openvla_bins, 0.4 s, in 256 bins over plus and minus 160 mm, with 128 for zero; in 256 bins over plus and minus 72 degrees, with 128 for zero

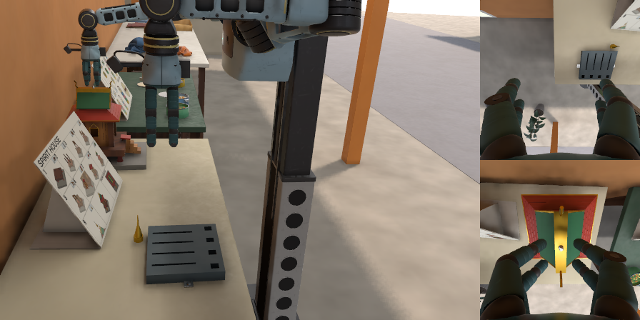R -551 -298 1689, -6 90 42, -19 -43 88, 38, tips 18 -27 131, 19 27 131, -19 27 131, -19 -27 131. L -142 -62 826, -6 91 40, -16 -41 90, 112, tips 19 66 131, 19 -66 131, -19 -66 131, -19 66 131. Base. Camera 1500, 6 -91 -40

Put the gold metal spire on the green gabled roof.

145 141 98 129 101 116 87 128 128 128 128 128 128 128 128 128 128 128 128 128 128 128 128 128 128 255 128 128 128 128 128 128 128 128 128 128 128 128 128 128 128
